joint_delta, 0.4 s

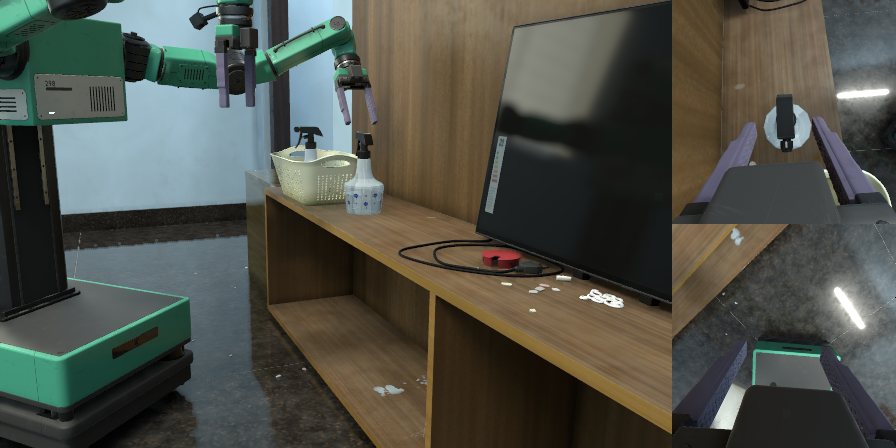R joints 109 2 -86 79 108 -98 79, 443 83 708, 0 0 -100, 0 -100 0, 80. L joints 71 51 -16 44 66 -103 -63, 534 496 660, 38 -38 -84, -70 -71 0, 60. Torso joints 385. Camera 1111 -939 719, -40 89 -21, 91 41 0

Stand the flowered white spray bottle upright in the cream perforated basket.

L446473508509501548500500
